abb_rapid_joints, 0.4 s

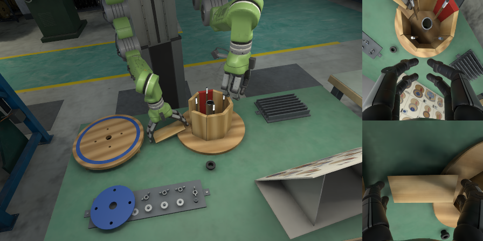R joints 3 -19 40 74 151 113 54, 436 -176 28, 4 15 -99, 6 99 15, 126, tips 18 -84 141, 18 84 140, -18 84 141, -18 -84 141. L joints -17 21 51 39 123 144 79, 589 40 240, 0 -1 -100, -48 88 0, 16, tips 18 16 146, 18 -16 147, -18 -16 146, -18 17 147. Torso joints 805. Base. Camera 1041 -330 660, -68 25 -68, 42 90 -9
T_ROB_R: MoveAbsJ [2.7,-19.5,40.4,73.8,151.4,113.4,54.0], vmax, fine, tool0;
T_ROB_R: g_MoveTo 126.1;
T_ROB_R: Set_thumb [18.1,-84.1,140.8];
T_ROB_R: Set_index [18.4,84.4,140.5];
T_ROB_R: Set_middle [-18.4,84.2,140.7];
T_ROB_R: Set_ring [-18.4,-84.1,140.6];
T_ROB_L: MoveAbsJ [-17.1,21.5,50.9,38.7,123.2,144.3,78.6], vmax, fine, tool0;
T_ROB_L: g_MoveTo 16.4;
T_ROB_L: Set_thumb [18.4,16.3,146.3];
T_ROB_L: Set_index [18.4,-16.2,146.7];
T_ROB_L: Set_middle [-18.4,-16.4,146.1];
T_ROB_L: Set_ring [-18.4,16.7,146.6];
Set_torso [804.7];
Set_base [0.0,0.0,0.0];

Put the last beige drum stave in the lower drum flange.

T_ROB_R: MoveAbsJ [2.6,-19.0,39.7,73.4,152.1,112.4,54.6], vmax, fine, tool0;
T_ROB_R: Set_thumb [18.1,-77.2,144.8];
T_ROB_R: Set_index [18.4,78.4,144.4];
T_ROB_R: Set_middle [-18.4,77.2,144.7];
T_ROB_R: Set_ring [-18.4,-78.1,144.6];
T_ROB_L: g_MoveTo 16.8;
T_ROB_L: Set_thumb [18.4,15.9,146.1];
T_ROB_L: Set_index [18.4,-15.6,146.3];
T_ROB_L: Set_middle [-18.4,-15.9,146.1];
T_ROB_L: Set_ring [-18.4,16.5,146.4];
Set_base [0.1,0.0,0.0];
